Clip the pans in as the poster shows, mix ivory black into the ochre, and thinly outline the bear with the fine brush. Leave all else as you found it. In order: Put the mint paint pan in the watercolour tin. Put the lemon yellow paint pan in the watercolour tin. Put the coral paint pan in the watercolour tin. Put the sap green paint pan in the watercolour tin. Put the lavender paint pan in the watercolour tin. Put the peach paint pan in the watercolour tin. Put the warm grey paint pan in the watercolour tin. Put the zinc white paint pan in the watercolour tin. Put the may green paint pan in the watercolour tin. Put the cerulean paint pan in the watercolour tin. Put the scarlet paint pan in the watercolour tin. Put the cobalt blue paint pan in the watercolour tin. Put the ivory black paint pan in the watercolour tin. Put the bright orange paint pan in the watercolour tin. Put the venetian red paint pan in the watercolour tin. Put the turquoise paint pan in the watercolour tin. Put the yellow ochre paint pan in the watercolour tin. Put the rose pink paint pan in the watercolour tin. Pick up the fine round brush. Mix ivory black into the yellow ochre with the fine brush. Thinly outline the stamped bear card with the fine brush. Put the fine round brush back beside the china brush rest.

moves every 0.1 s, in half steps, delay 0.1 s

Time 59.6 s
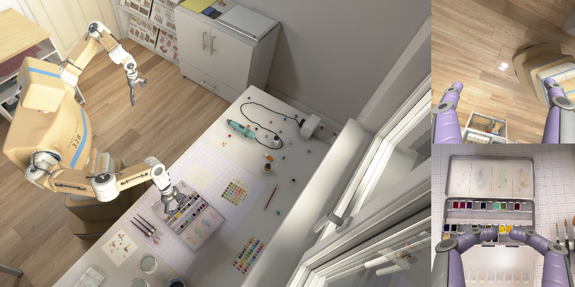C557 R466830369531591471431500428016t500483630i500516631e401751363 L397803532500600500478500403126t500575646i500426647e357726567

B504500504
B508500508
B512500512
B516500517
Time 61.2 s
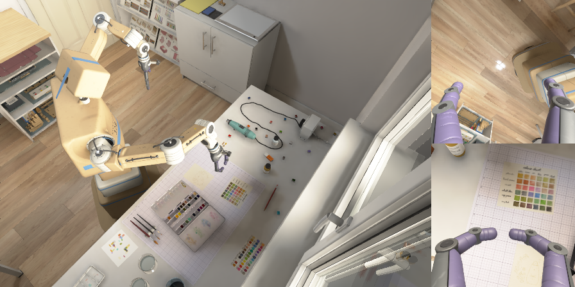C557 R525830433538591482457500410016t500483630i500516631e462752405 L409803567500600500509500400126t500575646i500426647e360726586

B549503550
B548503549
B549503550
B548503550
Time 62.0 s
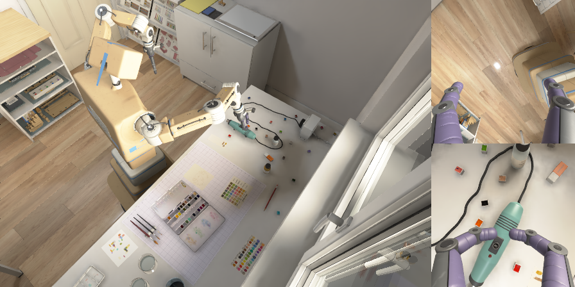C557 R559830502542591493483500401016t500483630i500516631e506751458 L410803599500600500536500407126t500575646i500426647e357726604

B538502539
B535502536
B532502533
B528501528
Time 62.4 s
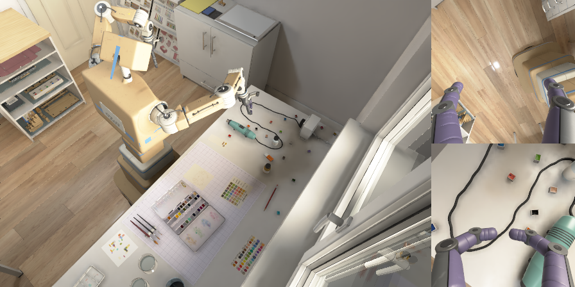C557 R566830531542591497494500400016t500483630i500516631e519751482 L408803611500600500546500411126t500575646i500426647e355726610

B524501524
B520501521
B516501517
B512500512
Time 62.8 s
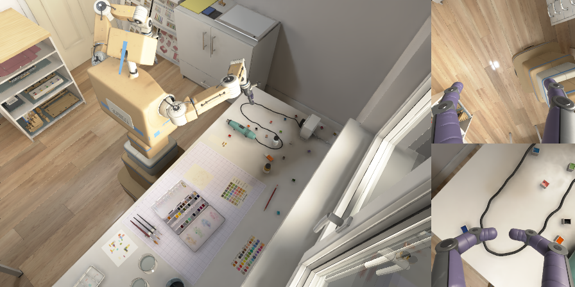C557 R569830550542591500501500400016t500483630i500516631e526751499 L406803619500600500552500414126t500575646i500426647e353726615

B507500508
hold
hold
hold
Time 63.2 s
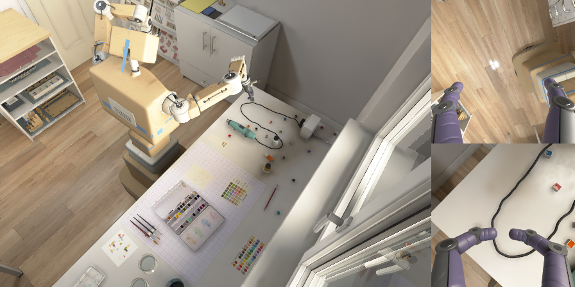C557 R570830555542591501503500400016t500483630i500516631e528751505 L405803621500600500553500415126t500575646i500426647e352726616

hold
hold
R509502486501492502500
R520506470499482503500t500499500i500501500
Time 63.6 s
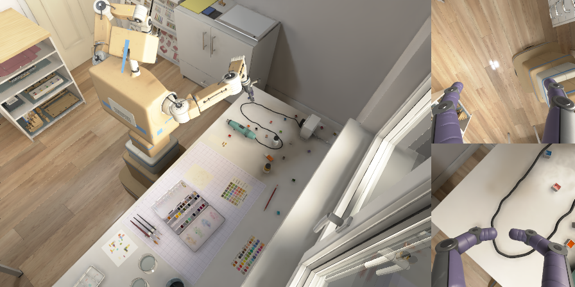C557 R570830555542591501503500400016t500483630i500516631e528752505 L405803621500600500553500415126t500575646i500426647e352726616

R534510456500472504500
R539514452500466504500t500498500i500502500
R541516447500464504500
R541516447499462503500i500502500
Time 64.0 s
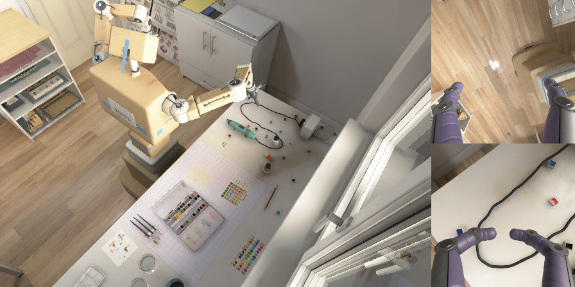C557 R577833547539592509523499403019t500482630i500517631e534752494 L405803621500600500553500415126t500575646i500426647e352726616

R541514447501462502500
R542514449503464501500t500499500
R542516449503464501500i500501500
R541516447502462499500t500498500i500501500
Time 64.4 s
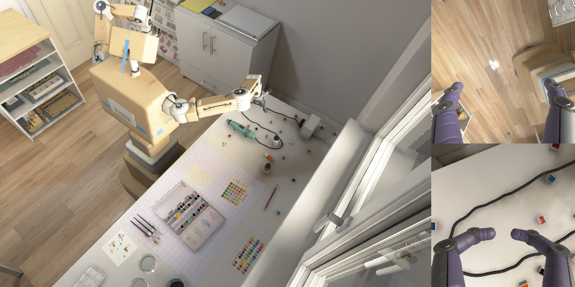C557 R586837537534592518548500412021t500481630i500519631e538754479 L405803621500600500553500415126t500575646i500426647e352726616

R541516447502462499500i500501500
R542516449503464497500i500502500
R540518454505466496500
R534520456505466496500
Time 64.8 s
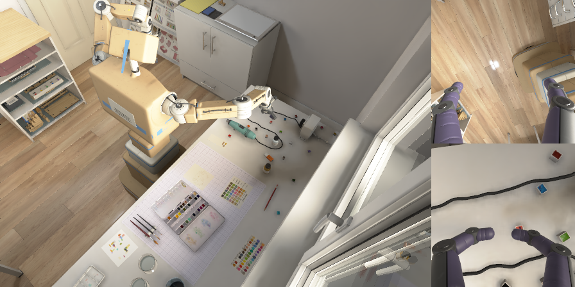C557 R595841527529592527569500428024t500479630i500520631e539756470 L405803621500600500553500415126t500575646i500426647e352726616

R522520470503474497500
R510518483501484497500
R503510492501492497500
hold
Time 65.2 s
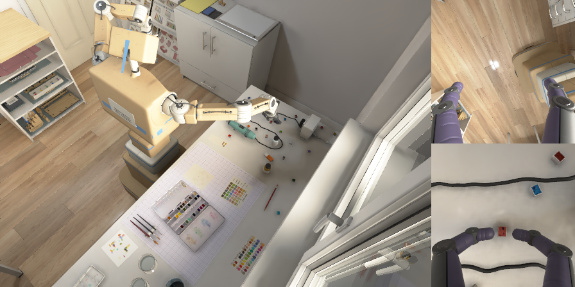C557 R600846521525591533580500440025t500479630i500521631e540760467 L405803621500600500553500415126t500575646i500426647e352726616

hold
hold
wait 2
R496496501
R497496503
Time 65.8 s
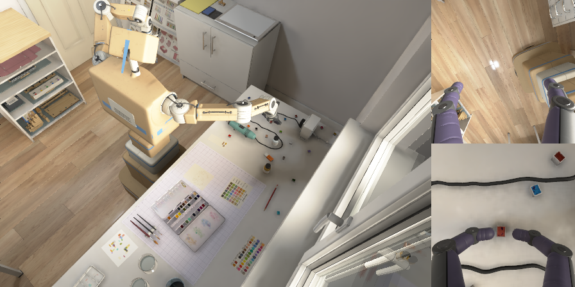C557 R600846521525591534580500440025t500479630i500521631e540760466 L405803621500600500553500415126t500575646i500426647e352726616

hold
hold
hold
R494508500
R492522501
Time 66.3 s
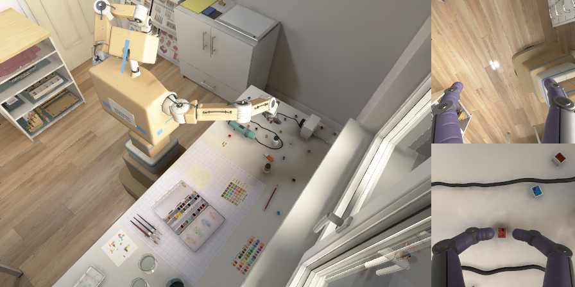C557 R600846522525591534580500440025t500479630i500521631e540760467 L405803621500600500553500415126t500575646i500426647e352726616

R494526500
R496516500
R497506499
hold
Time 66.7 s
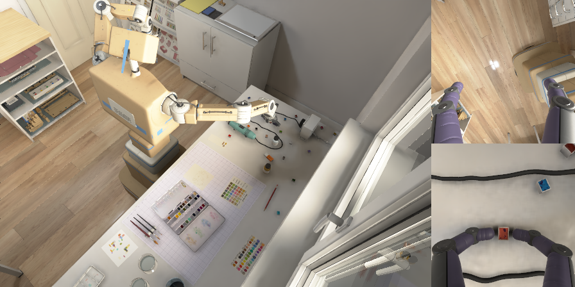C557 R599851522525591534580500440025t500479630i500521631e540763467 L405803621500600500553500415126t500575646i500426647e352726616

hold
Rt500505500i500495500
hold
Rt500505500
Rt500503500i500495500
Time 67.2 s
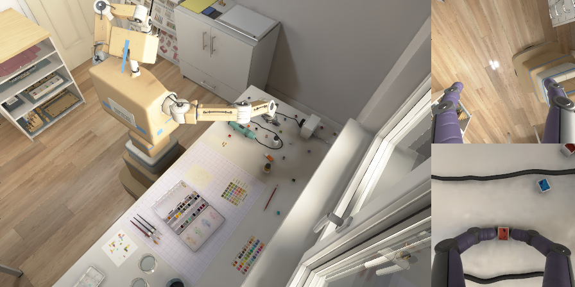C557 R599851522525591534580500440018t500483630i500518630e540763468 L405803621500600500553500415126t500575646i500426647e352726616

Ri500495500
Rt500502500
Rt500499499i500499499
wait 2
Rt500501500i500498500
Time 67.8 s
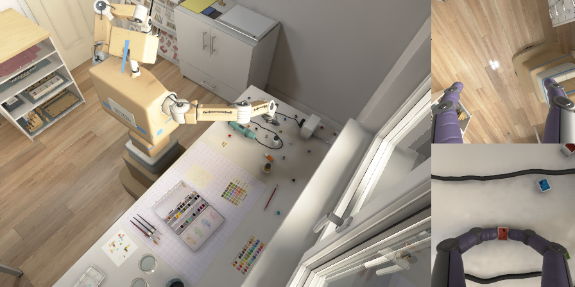C557 R599851522525591534580500440014t500484629i500514630e540763468 L405803621500600500553500415126t500575646i500426647e352726616

R496496500
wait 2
R497482499
R497466499
R498442501
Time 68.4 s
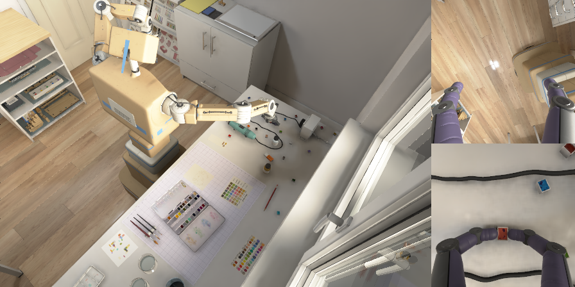C557 R599849522525591534580500440013t500484630i500514631e540763467 L405803621500600500553500415126t500575646i500426647e352726616

R496426500
R496418500
R497420499
R497434499
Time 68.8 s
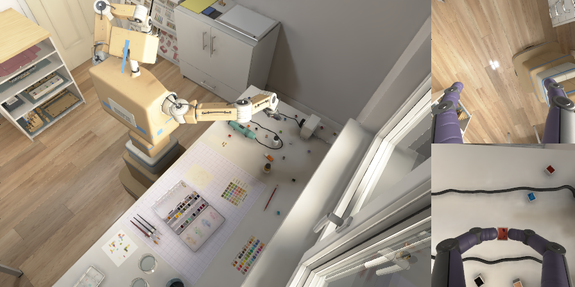C557 R599835522526590534580500440013t500484630i500514631e539756464 L405803621500600500553500415126t500575646i500426647e352726616

R497452499
R498474501
R498488501
hold
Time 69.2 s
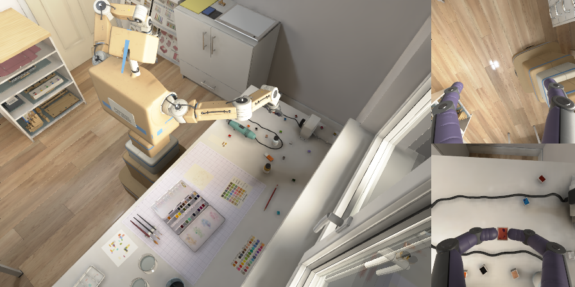C557 R599827522525591534580500440013t500484630i500514631e539751464 L405803621500600500553500415126t500575646i500426647e353726616

hold
B500500498
B499500492
B498501482
B497502472
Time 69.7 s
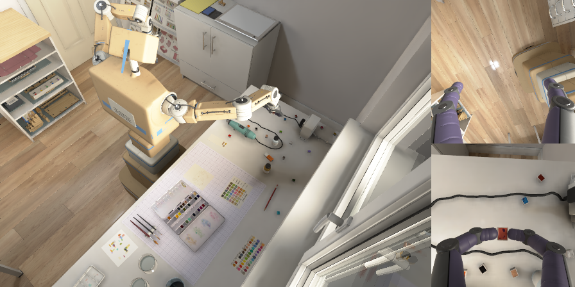C557 R599827520526591534580500439013t500484630i500514631e539751463 L406803621500600500553500415126t500575646i500426647e353726617

B495502463
B494502453
B493503445
B492504437
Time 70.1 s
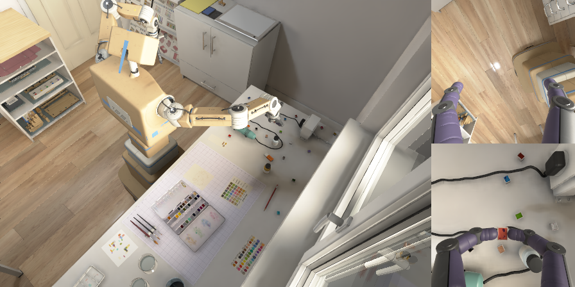C557 R598827500529591531573500432013t500484630i500514631e532751449 L416803619500600500544500410126t500575646i500426647e363726620

R496496500 B491504431
B491504424
B490504422
B489504416
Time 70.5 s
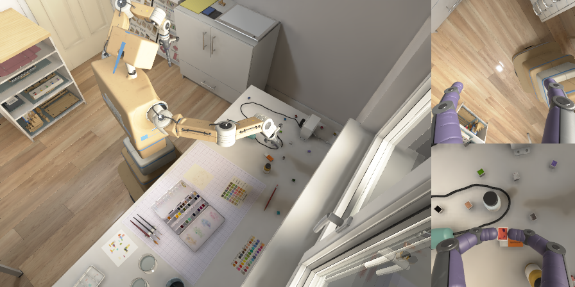C557 R591827462534591525559500419013t500484630i500514631e516751424 L435803613500600500526500403126t500575646i500426647e383726625

B489505414
B490505415
B490505415
B489504414
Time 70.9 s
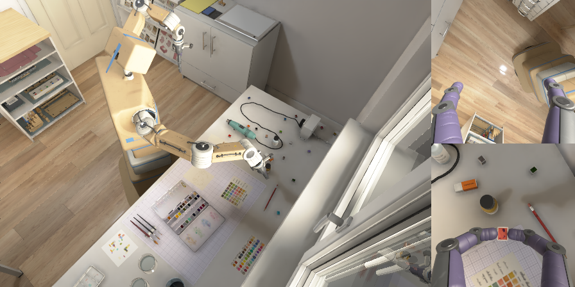C557 R568827411540591515535500406013t500484630i500514631e482751392 L459803599500600500499500400126t500575646i500426647e415726624

B489504418
B490504422
B491504429
B492504433
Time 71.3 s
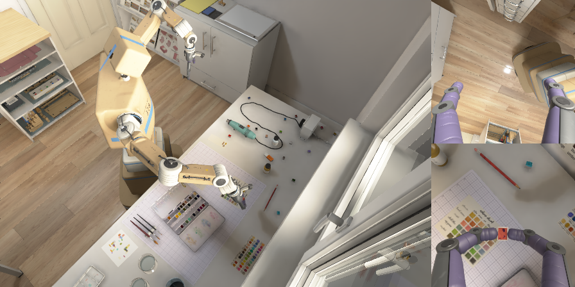C557 R538827374542591505512500401013t500484630i500514631e451751376 L475803582500600500476500403126t500575646i500426647e438726617

B493504440
B493503447
B494502455
B495502464
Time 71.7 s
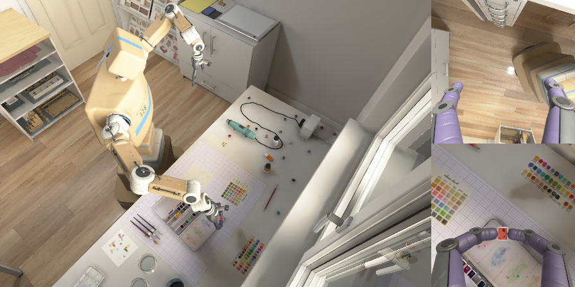C557 R513827353542591498496500400013t500484630i500514631e428751369 L485803569500600500460500408126t500575646i500426647e453726609

B497501475
B498501485
hold
hold
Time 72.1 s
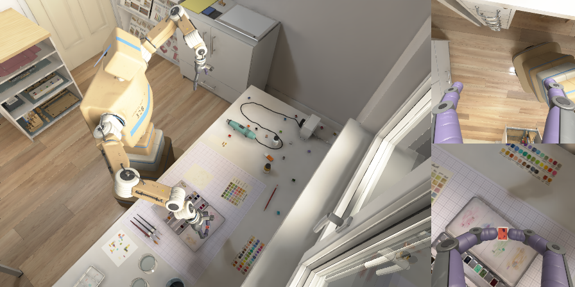C557 R502827346542591496489500401013t500484630i500514631e421751368 L488803563500600500455500411126t500575646i500426647e457726606

hold
hold
R483502507500510500500
R467510515501520502500
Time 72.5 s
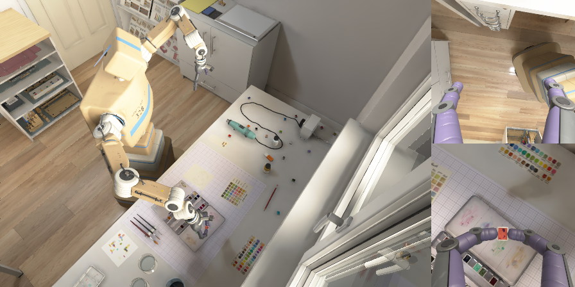C557 R501827346542591495489500401013t500484630i500514631e421751368 L488803563500600500454500411126t500575646i500426647e457726606

R452516521501528502500
R443522525501534504500
R441524524501536502500
R441524524501536502500
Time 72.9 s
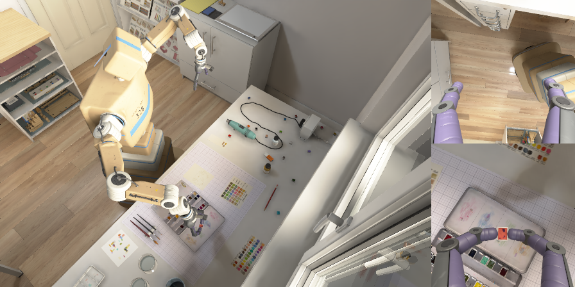C557 R493831349539591488471500404013t500484630i500514631e413753364 L488803563500600500454500411126t500575646i500426647e457726606

R439524524501536502500
R439526526500538500500
R445528524499536498500
R448530521497534499500
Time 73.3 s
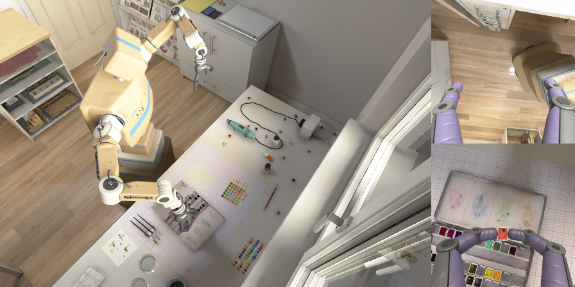C557 R481837353535591479448500415013t500484630i500514631e406756361 L488803563500600500454500411126t500575646i500426647e457726606

R463528515497526499500
R478522511500516500500
R491512506
R495504504500502500500
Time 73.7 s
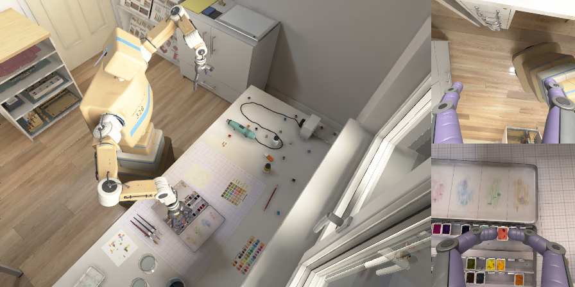C557 R474843356531591471433500426013t500484630i500514631e404758361 L488803563500600500454500411126t500575646i500426647e457726606

hold
hold
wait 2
R497494499
R497494497
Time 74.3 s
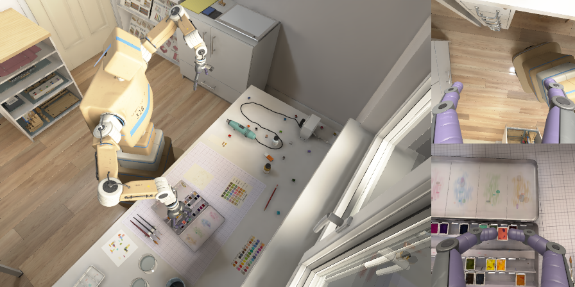C557 R473844356531591471432500427013t500484630i500514631e404758361 L488803563500600500454500411126t500575646i500426647e457726606

R497496499
hold
hold
hold
R501506502500502500500
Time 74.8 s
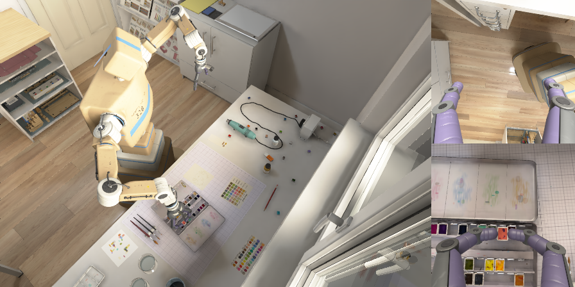C557 R473844356531591471432500427013t500484630i500514631e404758361 L488803563500600500454500411126t500575646i500426647e457726606

R501514502
R501514502500502500500
R498510501
hold
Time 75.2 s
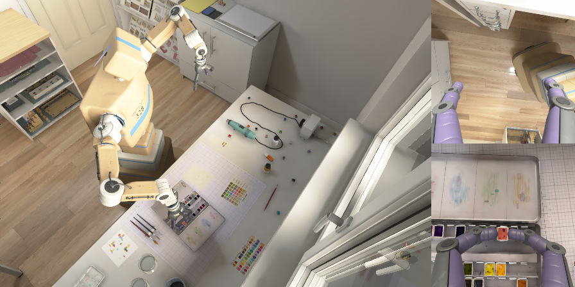C557 R473847356530591471431500428013t500484630i500514631e405759361 L488803563500600500454500411126t500575646i500426647e457726606

hold
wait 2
R497496503
hold
hold
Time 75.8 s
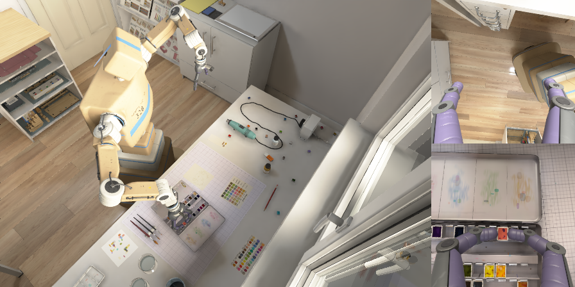C557 R473847356530591471431500428013t500484630i500514631e405759361 L488803563500600500454500411126t500575646i500426647e457726606

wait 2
Rt500499500i500499500
Rt500498500i500502500
Rt500497500i500503500
hold
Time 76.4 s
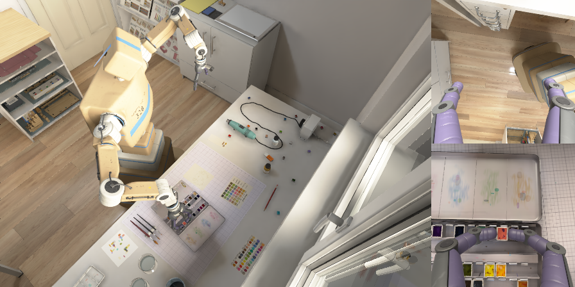C557 R473847356530591471431500428015t500483630i500514631e405759361 L488803563500600500454500411126t500575646i500426647e457726606

Rt500499500i500503500
Rt500501500
Rt500501500i500501500
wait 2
R498494501t500501500i500498499
R498490501t500503499i500495498
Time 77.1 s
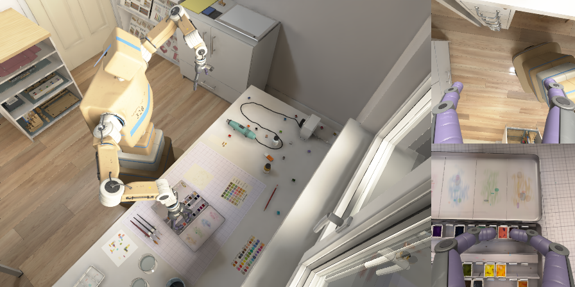C557 R473847356530591471431500428019t500482630i500517631e405759361 L488803563500600500454500411126t500575646i500426647e457726606

Rt500505500i500495500
Ri500496501
Rt500503501
Rt500500499i500498499
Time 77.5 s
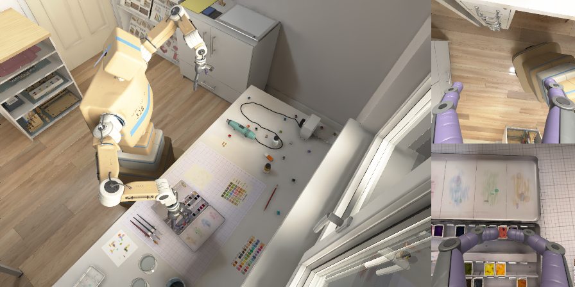C557 R473847356530591471431500428008t500487630i500512631e405759361 L488803563500600500454500411126t500575646i500426647e457726606

Rt500501500i500499500
Rt500500499i500497498
Rt500503501i500496501
Rt500504501i500496501
Rt500504501i500496501
Rt500504500i500495500
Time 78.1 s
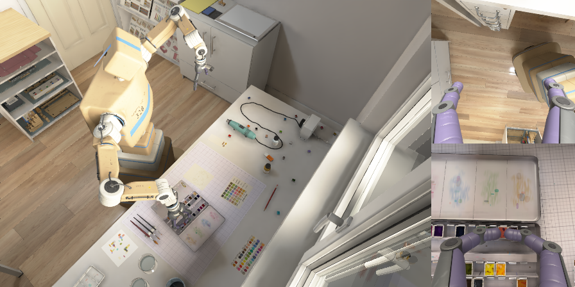C557 R473847356530591471431500428002t500490630i500509631e405759361 L488803563500600500454500411126t500575646i500426647e457726606

Rt500504500
Rt500501499i500497498
R498500501t500502498i500496497
R498504501t500502498i500495497
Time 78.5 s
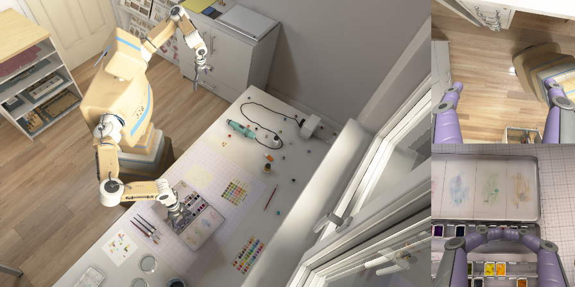C557 R473847356530591471431500428000t500492630i500506631e405759361 L488803563500600500454500411126t500575646i500426647e457726606

R499504503i500496498
R497504503
Rt500504498i500493497
R496502501
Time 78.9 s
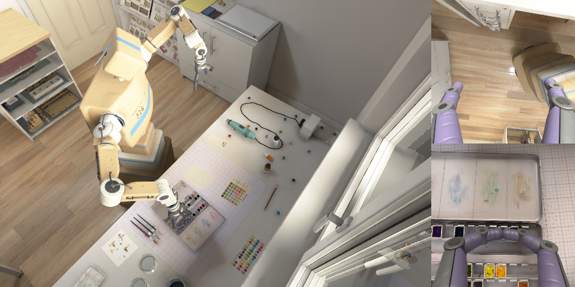C557 R473848356531591471431500428000t500493630i500505630e406759361 L488803563500600500454500411126t500575646i500426647e457726606

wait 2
R501486493497502499500
R506472483497506499500i500494497
R518468458494510496500t500502499i500497498
R529476439493512494500t500498500i500503499e520490507
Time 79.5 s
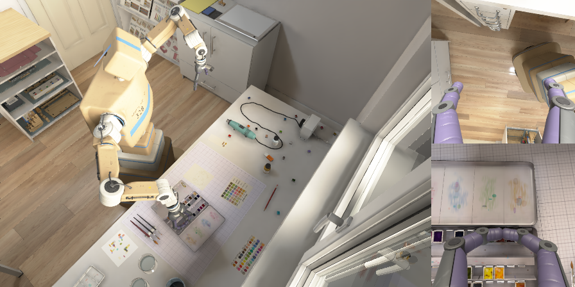C557 R474845353530590469429500430000t500493630i500505631e405759361 L488803563500600500454500411126t500575646i500426647e457726606

R536486423491512495500t500492501i500509500e530494510
R539492420491512493500t500495500i500506500e535498512
R537494421491512493500t500492500i500509500
R537494421490512491500t500496500
